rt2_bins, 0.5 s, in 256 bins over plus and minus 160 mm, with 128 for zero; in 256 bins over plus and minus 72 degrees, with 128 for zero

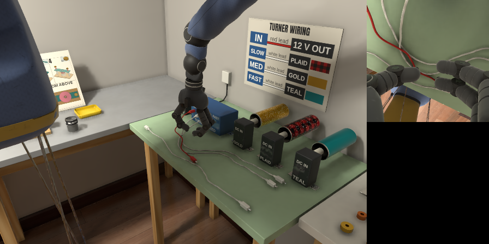R 646 37 71, -2 6 -100, 36 -93 -6, 23, tips 0 -24 158, 15 22 160, -15 22 160. Base. Camera 54 -701 586, 54 71 -45, 79 -61 -2

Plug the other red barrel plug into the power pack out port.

0 107 97 122 124 126 206 216 128 128 128 128 128 128 128 128 128 128 128 128
